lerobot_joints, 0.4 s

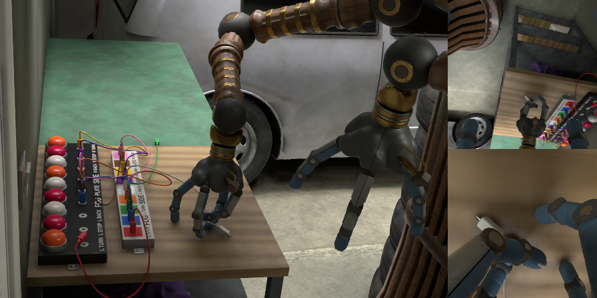R joints 42 71 -113 117 56 -69 123, 552 -53 19, 13 16 -98, 77 -64 -1, 48, tips 0 23 149, 34 0 179, 0 90 178, -21 9 174. L joints 98 97 -84 143 -75 78 102, 394 368 322, 5 -20 -98, 53 83 -15, 195, tips 0 110 179, 110 0 179, 0 -110 179, -110 0 179. Torso joints 452. Base. Camera 892 1336 885, -23 -88 -42, -97 21 10
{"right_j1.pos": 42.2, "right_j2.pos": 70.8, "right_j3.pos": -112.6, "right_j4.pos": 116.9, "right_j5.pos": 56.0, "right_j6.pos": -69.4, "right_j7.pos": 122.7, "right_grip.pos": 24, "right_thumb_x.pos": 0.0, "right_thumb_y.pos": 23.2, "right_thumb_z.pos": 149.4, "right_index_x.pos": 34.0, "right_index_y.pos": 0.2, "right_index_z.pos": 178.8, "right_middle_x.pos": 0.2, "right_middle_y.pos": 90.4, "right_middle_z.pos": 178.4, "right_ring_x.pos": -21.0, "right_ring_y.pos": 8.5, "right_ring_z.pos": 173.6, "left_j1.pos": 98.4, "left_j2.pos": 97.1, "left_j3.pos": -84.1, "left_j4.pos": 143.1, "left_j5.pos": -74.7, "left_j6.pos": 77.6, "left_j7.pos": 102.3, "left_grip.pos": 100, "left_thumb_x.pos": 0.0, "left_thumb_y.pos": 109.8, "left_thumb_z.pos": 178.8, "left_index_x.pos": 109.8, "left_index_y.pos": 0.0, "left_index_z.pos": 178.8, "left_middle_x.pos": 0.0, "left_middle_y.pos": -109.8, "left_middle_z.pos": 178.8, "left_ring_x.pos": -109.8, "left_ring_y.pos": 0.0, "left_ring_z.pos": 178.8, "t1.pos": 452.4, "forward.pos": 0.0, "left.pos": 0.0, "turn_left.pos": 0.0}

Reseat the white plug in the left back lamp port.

{"right_j1.pos": 42.2, "right_j2.pos": 70.7, "right_j3.pos": -112.7, "right_j4.pos": 116.8, "right_j5.pos": 55.9, "right_j6.pos": -69.4, "right_j7.pos": 122.7, "right_grip.pos": 16, "right_thumb_x.pos": 0.0, "right_thumb_y.pos": 32.5, "right_thumb_z.pos": 128.8, "right_index_x.pos": 34.1, "right_index_y.pos": 0.4, "right_index_z.pos": 178.9, "right_middle_x.pos": -1.0, "right_middle_y.pos": 87.9, "right_middle_z.pos": 179.9, "right_ring_x.pos": -36.2, "right_ring_y.pos": 1.3, "right_ring_z.pos": 180.9, "left_j1.pos": 98.4, "left_j2.pos": 97.1, "left_j3.pos": -84.1, "left_j4.pos": 143.1, "left_j5.pos": -74.7, "left_j6.pos": 77.6, "left_j7.pos": 102.3, "left_grip.pos": 100, "left_thumb_x.pos": 0.0, "left_thumb_y.pos": 109.8, "left_thumb_z.pos": 178.8, "left_index_x.pos": 109.9, "left_index_y.pos": 0.0, "left_index_z.pos": 178.8, "left_middle_x.pos": 0.0, "left_middle_y.pos": -109.9, "left_middle_z.pos": 178.8, "left_ring_x.pos": -109.8, "left_ring_y.pos": 0.0, "left_ring_z.pos": 178.8, "t1.pos": 452.3, "forward.pos": 0.0, "left.pos": 0.0, "turn_left.pos": 0.0}
